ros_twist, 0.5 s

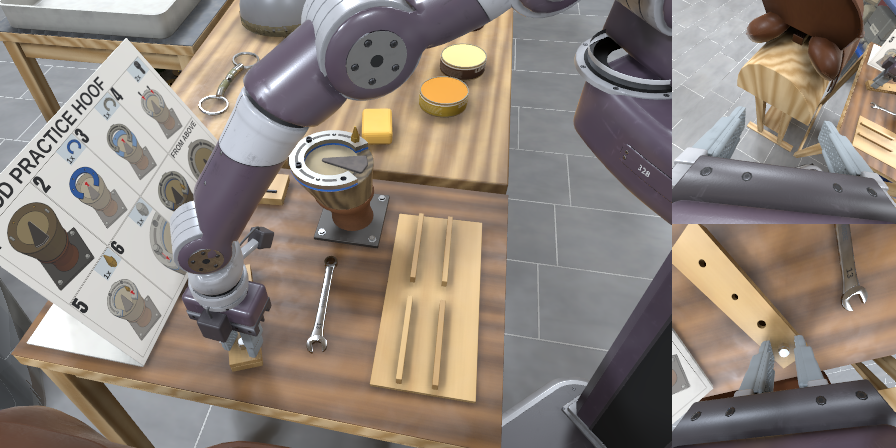R 532 -322 34, -2 0 -100, -65 76 1, 29. L 358 202 297, 69 -28 -67, -37 -93 0, 94. Base. Camera 590 100 699, -31 -60 -74, -86 51 -5

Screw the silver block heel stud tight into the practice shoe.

right_twist: {linear: {x: -0.001, y: 0.000, z: 0.000}, angular: {x: 0.02, y: 0.00, z: 0.00}}
right_gripper: {position: 0.000}
left_twist: {linear: {x: 0.000, y: 0.000, z: 0.000}, angular: {x: 0.00, y: 0.00, z: 0.00}}
left_gripper: {position: 0.094}
cmd_vel: {linear: {x: 0.000, y: 0.000}, angular: {z: 0.000}}
